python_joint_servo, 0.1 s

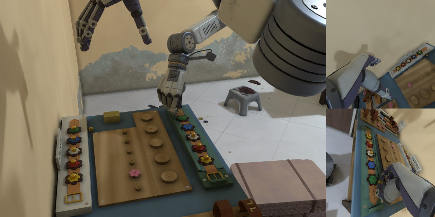R joints 33 68 -54 112 84 -47 -32, 443 -250 23, 0 -1 -100, 46 89 -1, 2, tips 18 34 106, 19 57 108, 6 44 64, -10 42 58, -22 41 52. L joints 94 19 -69 89 59 -97 63, 611 28 355, 0 0 -100, -100 0 0, 96, tips 15 12 123, 21 -106 124, 4 -106 125, -13 -107 122, -28 -104 102. Torso joints 706. Base. Camera 608 659 546, -12 -87 -48, -99 14 -1
right.servo_j([0.568, 1.187, -0.948, 1.952, 1.467, -0.816, -0.563])
right.gripper.move(0.002)
right.move_thumb(0.018, 0.034, 0.106)
right.move_index(0.019, 0.057, 0.108)
right.move_middle(0.006, 0.044, 0.064)
right.move_ring(-0.010, 0.042, 0.058)
right.move_little(-0.022, 0.041, 0.052)
left.servo_j([1.639, 0.331, -1.207, 1.562, 1.023, -1.699, 1.093])
left.gripper.move(0.096)
left.move_thumb(0.015, 0.012, 0.123)
left.move_index(0.021, -0.106, 0.124)
left.move_middle(0.004, -0.106, 0.125)
left.move_ring(-0.013, -0.107, 0.122)
left.move_little(-0.028, -0.104, 0.102)
torso.move(0.706)
base.move(0.000, 0.000, 0.000)

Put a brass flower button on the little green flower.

right.servo_j([0.536, 1.202, -0.955, 2.022, 1.318, -0.758, -0.336])
right.gripper.move(0.001)
right.move_thumb(0.018, 0.037, 0.105)
right.move_index(0.019, 0.054, 0.106)
right.move_little(-0.021, 0.041, 0.052)
